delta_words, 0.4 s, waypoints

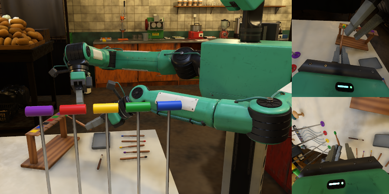R -227 313 887, 9 88 -47, -15 48 86, 32. L -190 359 851, -87 49 10, 13 4 99, 7. Camera 1325, 0 29 96, 100 0 0

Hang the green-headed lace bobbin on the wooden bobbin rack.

R down 35 near 29 tipright 1 L right 0 close 6
